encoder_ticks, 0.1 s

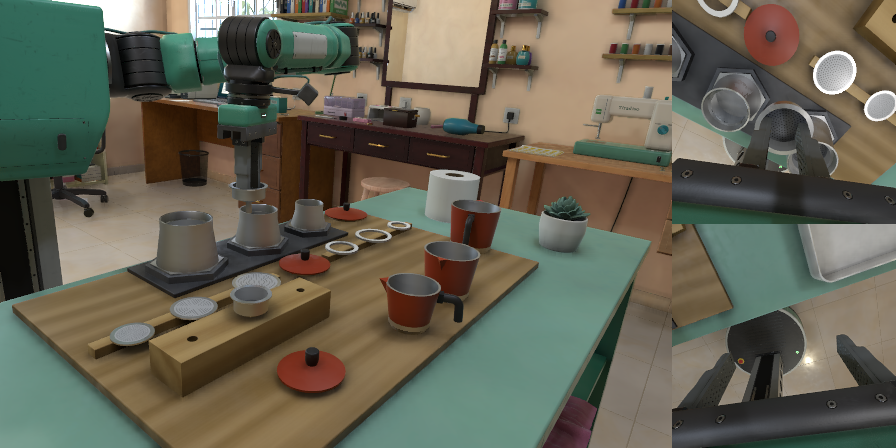R joints 109 52 -80 133 -65 100 -97, 380 -197 267, 1 0 -100, 0 -100 0, 110. L joints 108 60 -102 125 -81 87 -84, 461 258 158, 0 -1 -100, 53 -85 1, 26. Torso joints 593. Base. Camera 1099 -144 337, -69 65 -31, 67 74 6
3284,2645,1138,3556,1307,3186,947,110,3273,2726,888,3474,1126,3040,1097,26,593,0,0,2048

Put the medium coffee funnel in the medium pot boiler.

3283,2645,1137,3556,1307,3186,947,110,3284,2817,894,3535,1128,3068,1072,30,594,0,0,2048
